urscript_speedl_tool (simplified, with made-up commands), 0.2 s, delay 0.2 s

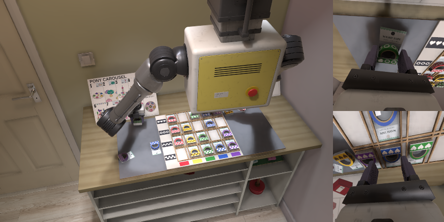R 199 1106 1206, 0 100 0, -98 0 -19, 58. L -224 1110 1126, -1 100 0, 100 1 5, 50. Base. Camera 1183, -3 68 73, 100 5 0

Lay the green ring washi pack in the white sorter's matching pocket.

right: speedl(in_tool([0.002, -0.106, 0.004, 0.00, -0.01, -0.13]), a=5)
right: rq_move(98)
left: speedl(in_tool([-0.038, 0.277, -0.004, 0.01, 0.01, -0.12]), a=5)
left: rq_move(119)
set_base([0.000, 0.000, 0.00])
